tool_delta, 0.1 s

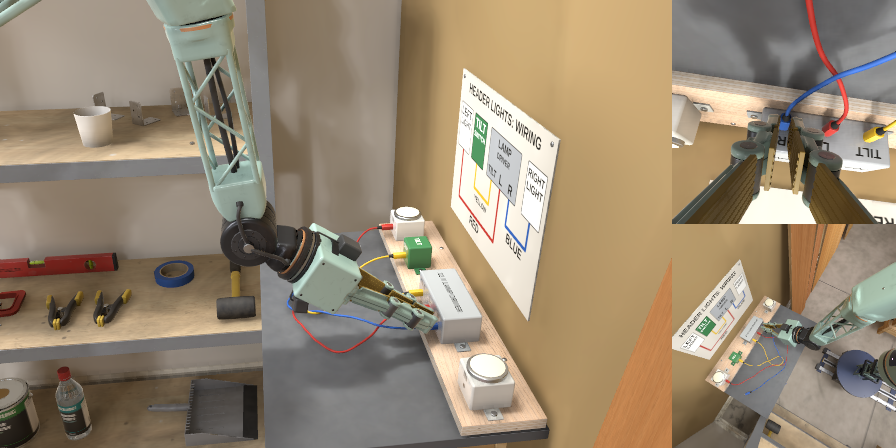R 144 626 870, 82 56 12, -14 0 99, 10. Camera 689, 0 46 89, 100 0 0

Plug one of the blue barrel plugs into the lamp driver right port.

R500500500500500500521
